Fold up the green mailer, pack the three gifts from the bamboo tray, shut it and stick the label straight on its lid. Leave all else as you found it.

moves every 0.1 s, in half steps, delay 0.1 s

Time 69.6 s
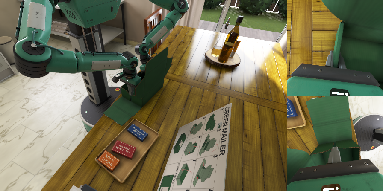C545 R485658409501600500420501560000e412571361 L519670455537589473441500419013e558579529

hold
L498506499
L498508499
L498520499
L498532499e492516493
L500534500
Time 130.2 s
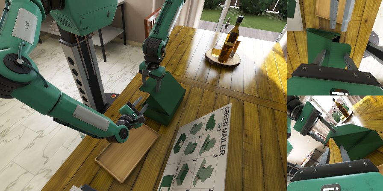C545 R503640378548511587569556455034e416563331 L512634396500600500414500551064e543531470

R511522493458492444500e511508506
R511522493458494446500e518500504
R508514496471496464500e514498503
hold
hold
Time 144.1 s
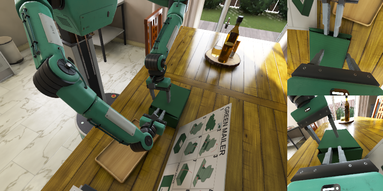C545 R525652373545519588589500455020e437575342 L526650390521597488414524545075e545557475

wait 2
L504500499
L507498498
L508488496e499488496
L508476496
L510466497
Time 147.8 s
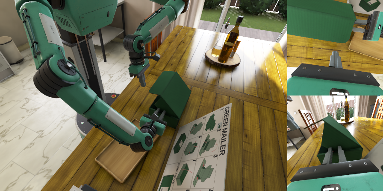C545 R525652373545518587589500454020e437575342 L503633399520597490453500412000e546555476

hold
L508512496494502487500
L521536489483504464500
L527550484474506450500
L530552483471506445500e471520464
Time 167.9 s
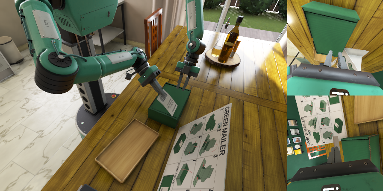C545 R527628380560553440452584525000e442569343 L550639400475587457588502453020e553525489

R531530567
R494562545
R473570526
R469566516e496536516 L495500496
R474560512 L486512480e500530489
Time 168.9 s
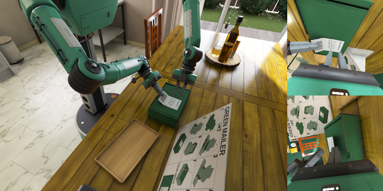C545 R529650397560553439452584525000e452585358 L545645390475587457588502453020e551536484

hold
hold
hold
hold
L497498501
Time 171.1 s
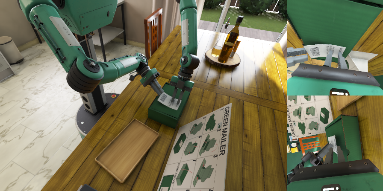C545 R526647400560553440452584525014e451585357 L544653389475586456588501453020e551545484

R464444536 L453474523
R460426541498500499515 L431484537
R455424543 L438508535
R461428537e519484505 L464518517
R479456522 L485524505
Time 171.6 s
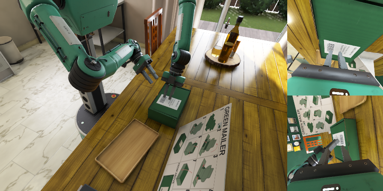C545 R515631410560552440452584525040e453582358 L533651395475587457588502453020e552537485

R494484506 L495522502
L499512502
hold
hold
hold
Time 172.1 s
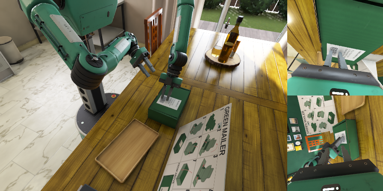C545 R513625413560552439452584525040e455581358 L531654396475586456588501453019e552539484

hold
hold
hold
R502500501
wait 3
R498498499500500500520 L505476508502500501507
L512442513502500501524
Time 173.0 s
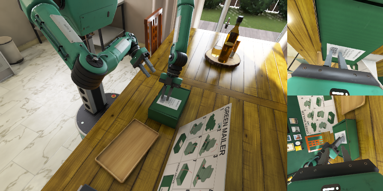C545 R513626413560552439452584525040e455581358 L531654396475586456588502453019e552539484

L525418520
L533418533500500500517
L538420537
L536430535
R500500500 L522456521e506478530
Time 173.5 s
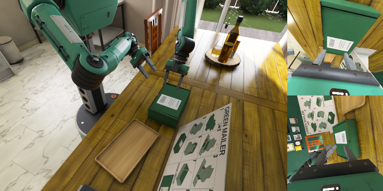C545 R513625412560552439452584525060e455581358 L538635402475586456588502453060e555525495

L506484506
hold
hold
hold
hold
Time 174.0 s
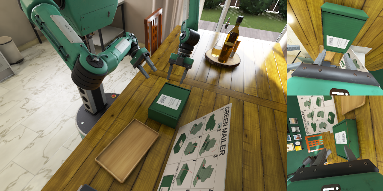C545 R513626412560552439452584525060e455581358 L542630404475586457588502453060e556522499

R497498503
hold
hold
hold
hold
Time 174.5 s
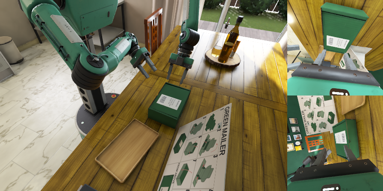C545 R513625413560552439452584525060e456581358 L542630404475586457588502453060e556522499

hold
hold
hold
hold
hold
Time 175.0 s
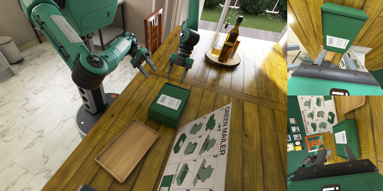C545 R513625413560552439452584525060e456581358 L542630404475586457588502453060e556522499

done
